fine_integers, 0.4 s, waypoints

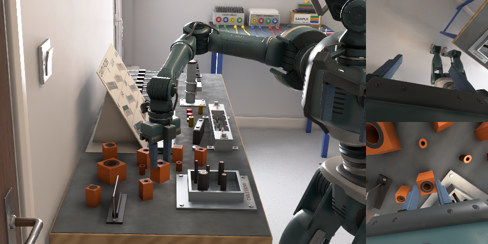R 469 -216 73, -1 0 -100, -90 -43 1, 39. L 284 305 346, 0 0 -100, 0 -100 0, 110. Base. Camera 931 1109 696, -35 -87 -34, -93 36 3
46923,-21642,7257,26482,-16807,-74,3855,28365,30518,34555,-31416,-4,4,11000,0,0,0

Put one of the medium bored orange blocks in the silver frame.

44281,-18773,14454,27511,-15095,-37,2706,28327,30542,34572,-31415,-4,-4,11000,-8,2,0
